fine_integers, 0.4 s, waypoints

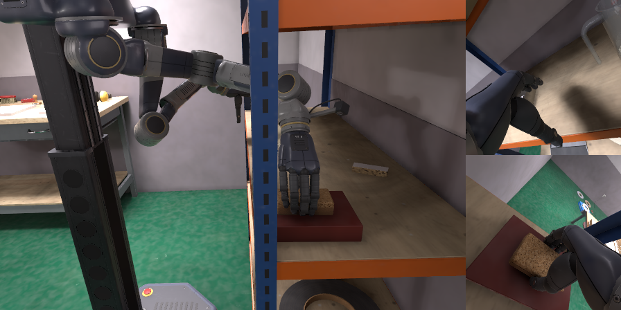R 508 -327 55, 0 0 -100, -2 -100 0, 58, tips 15 11 124, 20 84 126, 4 84 125, -13 83 122, -28 82 109. L 424 292 89, 33 9 -94, -91 -24 -34, 96, tips 15 12 123, 21 -106 124, 4 -106 125, -13 -107 122, -28 -104 102. Camera 384 -884 376, -3 93 -36, 100 2 -5
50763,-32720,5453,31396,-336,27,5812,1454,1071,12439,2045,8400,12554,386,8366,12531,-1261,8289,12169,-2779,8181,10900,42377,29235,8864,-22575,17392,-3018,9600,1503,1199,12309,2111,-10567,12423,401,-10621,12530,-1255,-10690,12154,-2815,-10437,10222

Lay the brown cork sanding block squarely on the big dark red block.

50742,-32690,5344,31396,-288,-50,7033,1462,175,12434,2048,9261,12549,382,9209,12526,-1262,9181,12167,-2749,9123,10803,42390,29231,8853,-22571,17390,-3009,9600,1501,1197,12309,2112,-10564,12424,400,-10617,12530,-1257,-10690,12154,-2816,-10435,10223
